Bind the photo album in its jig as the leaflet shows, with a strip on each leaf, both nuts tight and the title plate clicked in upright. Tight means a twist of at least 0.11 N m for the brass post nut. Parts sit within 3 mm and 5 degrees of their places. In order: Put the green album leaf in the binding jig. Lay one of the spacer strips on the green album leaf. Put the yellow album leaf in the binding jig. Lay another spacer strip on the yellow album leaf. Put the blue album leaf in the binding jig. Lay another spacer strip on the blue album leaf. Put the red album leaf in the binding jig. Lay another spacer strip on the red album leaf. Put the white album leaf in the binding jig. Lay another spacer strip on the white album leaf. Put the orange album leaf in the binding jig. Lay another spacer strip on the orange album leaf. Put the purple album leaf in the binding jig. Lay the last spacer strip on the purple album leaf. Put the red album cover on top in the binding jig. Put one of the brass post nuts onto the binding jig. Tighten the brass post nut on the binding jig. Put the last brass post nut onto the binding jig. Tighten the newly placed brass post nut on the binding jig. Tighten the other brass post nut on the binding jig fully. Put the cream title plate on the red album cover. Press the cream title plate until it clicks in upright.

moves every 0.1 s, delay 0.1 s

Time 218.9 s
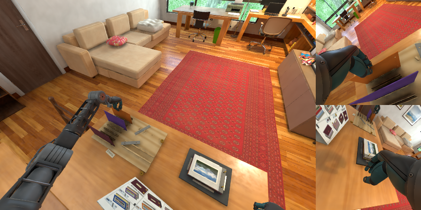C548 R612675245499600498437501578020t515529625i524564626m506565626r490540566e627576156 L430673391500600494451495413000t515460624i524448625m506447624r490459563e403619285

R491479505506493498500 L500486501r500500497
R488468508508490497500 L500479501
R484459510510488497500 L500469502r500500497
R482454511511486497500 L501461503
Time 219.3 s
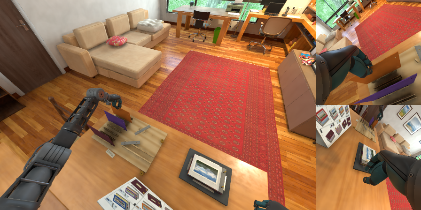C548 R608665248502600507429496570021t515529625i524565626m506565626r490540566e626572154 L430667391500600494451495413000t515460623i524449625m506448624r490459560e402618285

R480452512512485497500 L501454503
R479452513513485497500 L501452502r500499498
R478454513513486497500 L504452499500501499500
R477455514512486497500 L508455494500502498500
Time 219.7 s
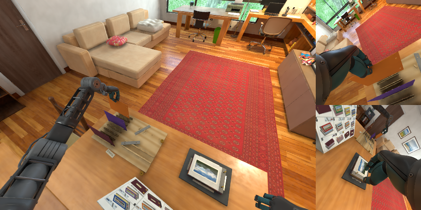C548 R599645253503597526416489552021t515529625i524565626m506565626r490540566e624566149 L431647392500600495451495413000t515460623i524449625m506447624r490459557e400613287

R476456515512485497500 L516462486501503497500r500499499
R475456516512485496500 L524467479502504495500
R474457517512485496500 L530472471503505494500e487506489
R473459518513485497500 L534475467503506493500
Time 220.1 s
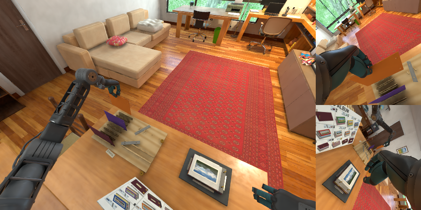C548 R589626260502590543406487531021t515529625i524565626m506565626r490540566e624565148 L438632385505600497447500415000t515460623i524449625m506447624r490457556e397612287

R472460518513485497500 L536477465503507493500
R472461519512486497500 L536477465503507492500
R470463521512486497500 L536476465503507492500
R468465522513485497500 L535476465503507492500
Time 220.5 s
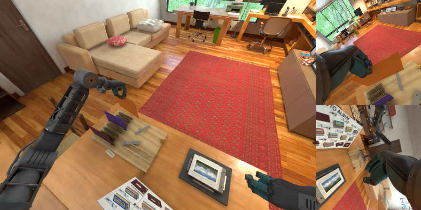C548 R577609268495582558401488508021t515529625i524565626m506565626r490540566e626570154 L453621371515599502440510421000t515460623i524449625m506447624r490457556e393616282

R467467522513485497500 L535476465503507493500
R466470523512485496500e508521543 L536476465503507493500
R464474525512486496500e505518549 L536476465503506492500
R462477526513486497500 L534477466503506492500
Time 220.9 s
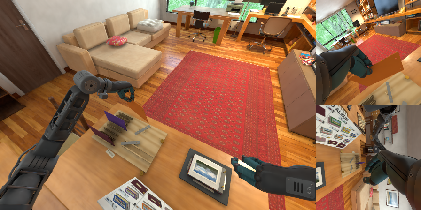C548 R563595278485571569401494485021t515529625i524565626m506565626r490540566e630579169 L468611356525597505434521428000t515460623i524449625m506447624r490457556e393619279

R460483526513485497500 L531479469502506493500
R460487527513485496500 L526482474502506495500t502485495i497510496m500505498
R459494529512486496500 L519487482501504496500
R458500529512486496500 L511492489501502497500
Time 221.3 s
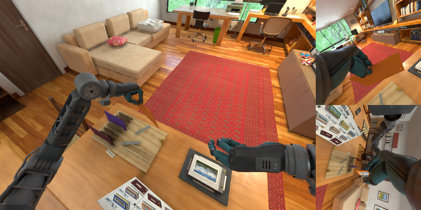C548 R546588289472558577407504464021t515529625i524565626m506565626r490540566e629586192 L481603344533594507431529434000t515460624i524449625m506447624r490457556e396622279

R459507528513485497500 L505496495
R460513527513485497500
R462521526513486496500
R464526525512486496500 L500500500
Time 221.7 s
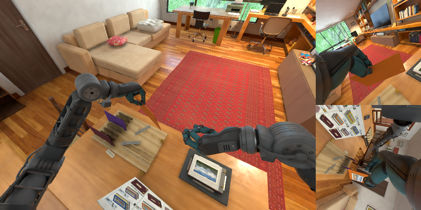C548 R528591301458546578417516446021t515529625i524565626m506565626r490540566e622593212 L483601342535593507431531435000t515460624i524449625m506447625r490457556e397622279

R470528521511487497500
R476526517510489497500
R483520512507493498500
R490511507504496499500
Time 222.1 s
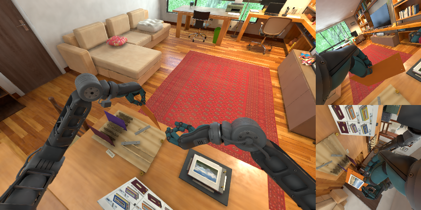C548 R516602309446536576429529436021t515529625i524565626m506565626r490540566e613601224 L483601342535593507431531435000t515460624i524449625m506447625r490457556e397622279

R496505503502498499500
R499502501
hold
hold
hold
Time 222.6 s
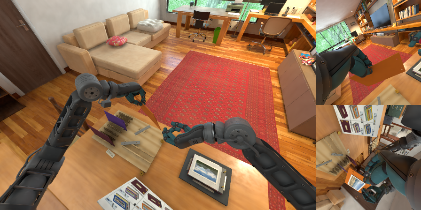C548 R514604310444534576431531435021t515529625i524565626m506565626r490540566e610602226 L483601342535593507431531435000t515460624i524449625m506447625r490457556e397622279

R497502502499501501500
R492505504498502502500
R485509508497504504500
R480511511497505506500
R480513513497505506500
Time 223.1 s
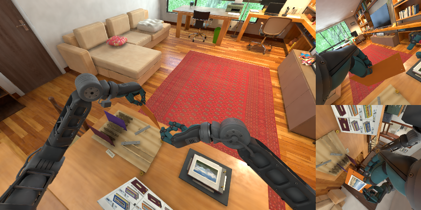C548 R511606312446535576428527436021t515529625i524565626m506565626r490540566e608604228 L483601342535593507431531435000t515460624i524449625m506447625r490457556e397622279

R482511513497504504500
R486509513498503502500
R490506512t500506500i500494500m500494500
R494504509
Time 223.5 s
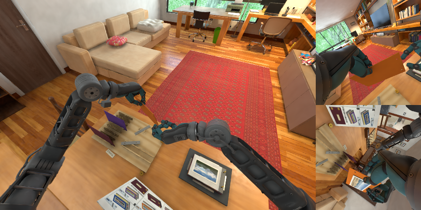C548 R503611318448535578423520440021t515529625i524565626m506565626r490540566e603607232 L483601342535593507431531435000t515460624i524449625m506447625r490457556e397622279

R497502506t500506500i500493500m500494500
Rt500505500i500493500m500494500
Rt500505500i500493500m500494500
R500500500t500505500i500493500m500494500
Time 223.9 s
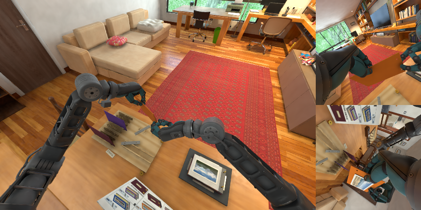C548 R501612321448534578422520440007t515535625i524558626m506558626r490540566e601607234 L483601342535593507431531435000t515460624i524449625m506447625r490457556e397622279

Rt500506499m500494499
Rt500503499i499496499m500498499
Rt501509496i498494497m500496497r500500498
Rt502516494i498492496m499494496r500500497
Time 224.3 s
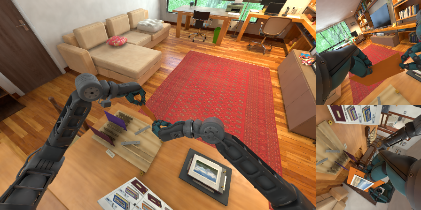C548 R501612321448534578422520440000t515539625i524552626m507553626r490540566e601607234 L483601342535593507431531435000t515460624i524449625m506447625r490457556e397622279

Rt502518493i498492496m499493496
Rr500500497 Lt502489496i498507497m500505498
Rr500500497 Lt501496499i499502499m500502499
Lt500501500i500499500m500499500
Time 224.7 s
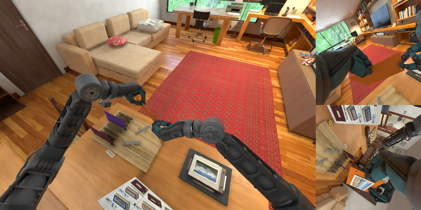C548 R501612321448534578422520440000t515540624i524552625m506553625r490540563e601607234 L483601342535593507431531435000t515460624i524449625m506447625r490457556e397622279

Rr500500497 Lt500503500i500497500m500497500
Lt500505500i500494500m500495500
Rr500501497 Lt500510500i500486500m500490500r500501504
Li500489500m500492500r500501505
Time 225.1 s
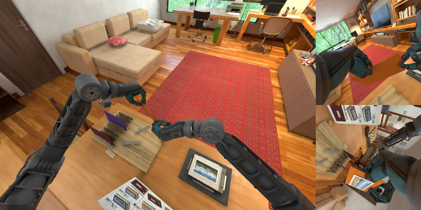C548 R501612321448534578422520440000t515540624i524552625m506553625r490540559e601607234 L483601342535593507431531435004t515463624i524446625m506444625r490457556e397622279

Lt500504500i500494500r500501505
Rr500501498 Lt500501500r500501505
Lr500501505
hold
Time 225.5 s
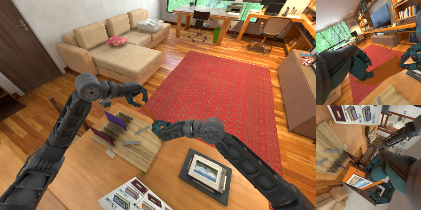C548 R501612321448535578422520440000t515540624i524551625m506553625r490541557e601607234 L483601342535593507431531435020t515471624i524436625m506436625r490459562e397622279

Rr499501499 L499498500
L497494500
L494488500
R500500500 L490484501
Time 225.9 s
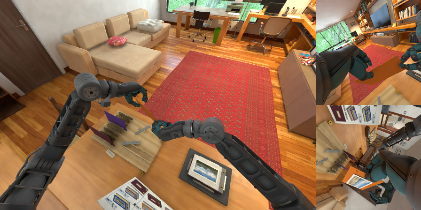C548 R501612321448535578422520440000t515540624i524551625m506553625r489543555e601607234 L482600342535593507431531435020t515471624i524436625m506436625r490460566e397622279

R504501498501499499500 L483485505499499502500
R510503496503498498500 L476490510498497503500
R520506492505496495500 L469499517498496504500
R528509488508494492500 L464508521497495506500
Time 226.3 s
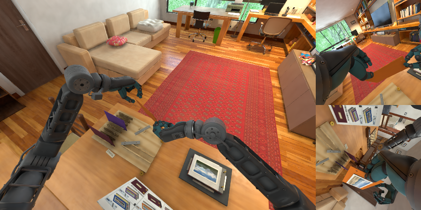C548 R503612320448534578424522439000t515540624i524551625m506553625r489543555e602607233 L475595344533594506431529433020t515471624i524436625m506436625r490460566e394618281

R537512485510493490500 L462516524497494507500
R542515482511492489500 L461520525497494507500
R544517481511492488500 L462524525497494507500
R544518482512491487500 L463527524497494507500
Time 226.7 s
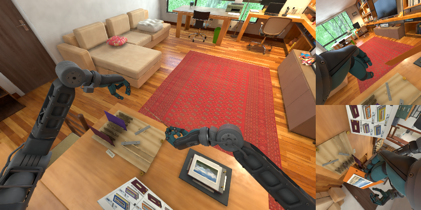C548 R517617314445530577434540437000t515540624i524551625m506553625r489543555e610607223 L460600354524597504435520427020t515471624i524436625m506436625r490460566e388614279

R543519482512491487500 L463528523497494507500
R543521482512491488500 L464529523497494507500
R543522483512491488500 L465531522497494507500
R542523483512491488500 L466533522497494507500
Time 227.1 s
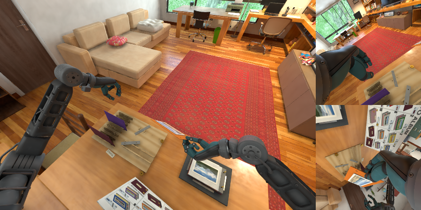C548 R535625306440527575451562439000t515540624i524551625m506553625r489543555e618605209 L444612364515599501440510421020t515471624i524436625m506436625r490460566e385613277

R541524483511492487500 L467534521497494507500
R541524483511492487500 L469534520497494507500
R541525483512491488500 L473531518497495507500
R541526483512491488500 L477526515498495506500
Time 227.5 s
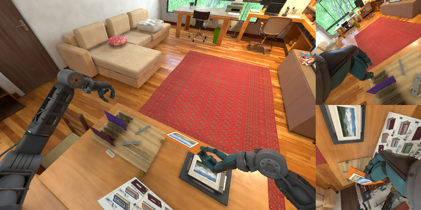C548 R553635299436526572471579446000t515540624i524551625m506553625r489543555e624603196 L430627372506600497446500416020t515471624i524436625m506436625r490460566e384612277

R540527483512491488500 L484518510
R539527484512491487500 L490512506499498502500
R539528484512492487500 L496506502
R539529484512492488500
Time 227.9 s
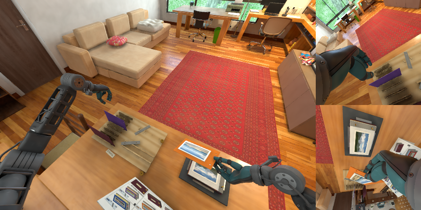C548 R569646292431525568492591459000t515540624i524551625m506553625r489543555e626600184 L422635377500600494450495413020t515471624i524436625m506436625r490460566e385612277

R538530484512491488500
R536531484511491488500 L500500500
R532531486510493489500
R527530489509494491500
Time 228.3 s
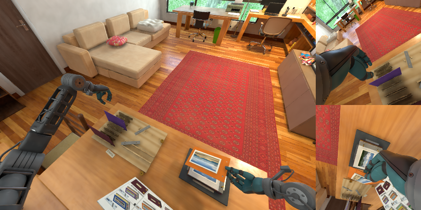C548 R585658285427526563513596475000t515540624i524551625m506553625r489543555e627597175 L422636377500600494450495413020t515471624i524436625m506436625r490460566e385612277

R518526492506496493500
R510522496503498496500
R504515498
R501509500
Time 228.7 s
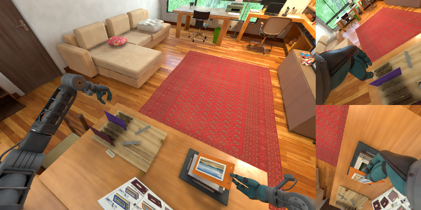C548 R593670282425528561524596485000t515540624i524551625m506553625r489543555e627598172 L422636377500600494450495413020t515471624i524436625m506436625r490460566e385612278

hold
hold
hold
R500500500
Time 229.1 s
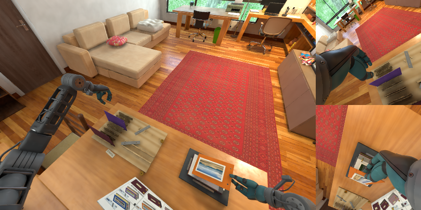C548 R594672282426528561524596485000t515540624i524551625m506553625r489543555e626599172 L422636377500600494450495413020t515471624i524436625m506436625r490460566e385612277

hold
R500502500500499499500t503517493m499492496
R500505500498499499500
R501510500496498498500
R502514500494498496500e500504511
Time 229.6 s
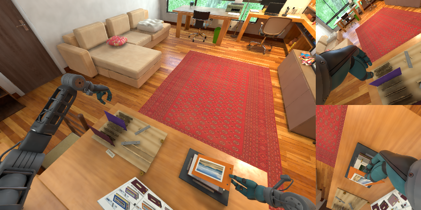C548 R594673282425530559525595484000t515540624i524551625m505553625r489543555e626600173 L422636377500600494450495413020t515471624i524436625m506436625r490460566e385612278

R501515500494498495500
R500514500494498494500
R500514500495499493500
R499512501496500494500
